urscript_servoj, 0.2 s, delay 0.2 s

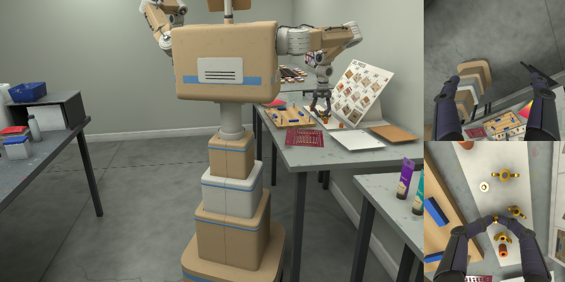R joints 94 45 -127 91 -56 2 -139, 389 -377 847, 0 -1 -100, 9 -100 1, 6, tips 0 -9 144, 0 13 146. L joints 144 42 -143 90 -79 37 -64, 392 428 1130, 0 0 -100, 99 -12 0, 126, tips 0 75 146, 0 -74 147. Torso joints 554. Base. Camera -1276 -420 1412, 85 35 -40, 35 -93 -6
servoj([1.6456, 0.7805, -2.2125, 1.5863, -0.9749, 0.0309, -2.4246]) # right
rq_move(244) # right
set_thumb([0.000, -0.009, 0.144]) # right
set_index([0.000, 0.013, 0.146]) # right
servoj([2.5098, 0.7307, -2.4927, 1.5625, -1.3821, 0.6389, -1.1083]) # left
rq_move(0) # left
set_thumb([0.000, 0.075, 0.146]) # left
set_index([0.000, -0.074, 0.147]) # left
set_torso([0.554])
set_base([0.000, 0.000, 0.0000])

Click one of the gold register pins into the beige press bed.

servoj([1.6994, 0.8004, -2.2022, 1.6299, -1.0220, 0.0452, -2.4093]) # right
rq_move(255) # right
set_thumb([0.000, 0.028, 0.115]) # right
set_index([0.000, -0.042, 0.094]) # right
servoj([2.5105, 0.7314, -2.4927, 1.5634, -1.3822, 0.6386, -1.1080]) # left
set_base([0.000, 0.000, 0.0004])
